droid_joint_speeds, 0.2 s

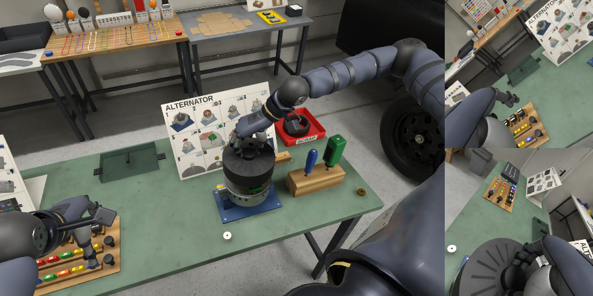R joints 90 40 -95 114 72 -50 25, 489 -35 255, 2 1 -100, 56 83 2, 32, tips 15 21 124, 24 68 126, 7 68 125, -10 43 56, -22 42 51. L joints 73 92 -66 116 91 -59 5, 460 400 322, 0 0 -100, -94 34 0, 96, tips 15 12 123, 24 -106 124, 6 -106 125, -10 -40 66, -22 -39 59. Torso joints 838. Base. Camera 101 313 804, 58 -39 -71, -59 -81 -4

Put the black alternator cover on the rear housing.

[-0.21, -0.03, -0.08, -0.05, -0.27, 0.13, 0.05, 0.82, 0.000, 0.000, 0.000, 0.000, 0.000, 0.000, 0.000, 0.000, 0.000, 0.000, 0.000, 0.000, 0.000, 0.000, 0.000, 0.00, 0.00, 0.00, 0.00, 0.00, 0.00, -0.01, 0.00, 0.000, 0.000, 0.000, 0.000, 0.000, 0.000, 0.000, 0.000, 0.000, 0.000, 0.000, 0.000, 0.000, 0.000, 0.000, 0.000, 0.000, 0.000, 0.00]
